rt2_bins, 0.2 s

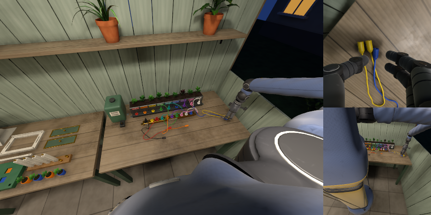R 446 -868 907, -1 -1 -100, -55 84 0, 36, tips 0 -30 177, 15 28 178, -15 29 178. Base. Camera 125 -43 1734, 61 -26 -75, -40 -92 -1

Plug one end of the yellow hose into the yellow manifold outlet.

0 129 129 122 128 128 126 195 128 128 128 128 128 128 128 128 128 128 128 128
